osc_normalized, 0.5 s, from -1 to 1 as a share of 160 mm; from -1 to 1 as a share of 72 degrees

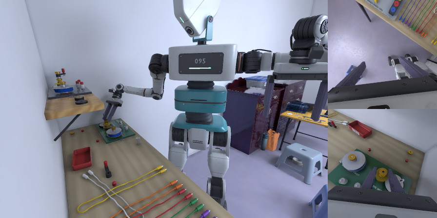R 13 -668 88, 62 -18 -76, -28 -96 0, 41. L 349 311 318, 0 0 -100, 0 -100 0, 128. Base. Camera 935 51 515, -91 -27 -32, -28 96 -3

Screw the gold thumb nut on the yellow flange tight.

[0.015, -0.003, -0.003, 0.036, 0.210, 0.169, 0.35, 0.000, 0.000, 0.000, 0.000, 0.000, 0.000, -1.00, 0.000, 0.000, 0.000]
